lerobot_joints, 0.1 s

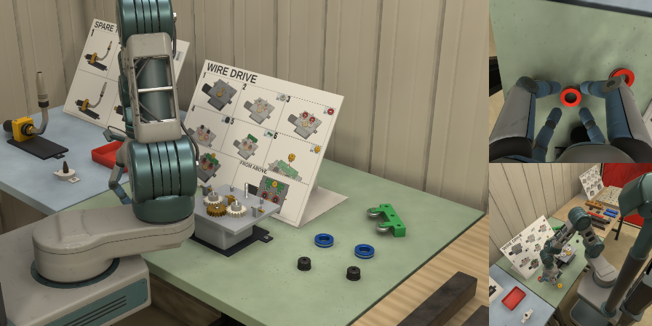R joints 26 -88 15 126 0 39 95, 354 202 869, 0 0 -100, 84 -54 0, 53, tips 0 -36 158, 36 0 157, 0 36 157, -36 0 158. Torso joints 575. Base. Camera -474 -1022 1631, 62 66 -42, 73 -68 -1
{"j1.pos": 26.1, "j2.pos": -88.2, "j3.pos": 15.1, "j4.pos": 125.8, "j5.pos": -0.1, "j6.pos": 39.1, "j7.pos": 94.8, "grip.pos": 33, "thumb_x.pos": 0.0, "thumb_y.pos": -35.9, "thumb_z.pos": 157.7, "index_x.pos": 36.0, "index_y.pos": 0.0, "index_z.pos": 157.5, "middle_x.pos": 0.0, "middle_y.pos": 35.8, "middle_z.pos": 157.5, "ring_x.pos": -36.2, "ring_y.pos": 0.0, "ring_z.pos": 157.6, "t1.pos": 575.1, "forward.pos": 0.0, "left.pos": 0.0, "turn_left.pos": 0.0}

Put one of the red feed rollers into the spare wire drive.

{"j1.pos": 26.0, "j2.pos": -88.1, "j3.pos": 17.0, "j4.pos": 126.5, "j5.pos": -0.1, "j6.pos": 36.5, "j7.pos": 94.8, "grip.pos": 33, "thumb_x.pos": 0.0, "thumb_y.pos": -35.9, "thumb_z.pos": 157.6, "index_x.pos": 36.7, "index_y.pos": 0.0, "index_z.pos": 157.7, "middle_x.pos": 0.0, "middle_y.pos": 36.1, "middle_z.pos": 157.7, "ring_x.pos": -36.2, "ring_y.pos": 0.0, "ring_z.pos": 157.5, "t1.pos": 575.2, "forward.pos": 0.1, "left.pos": 0.0, "turn_left.pos": 0.0}
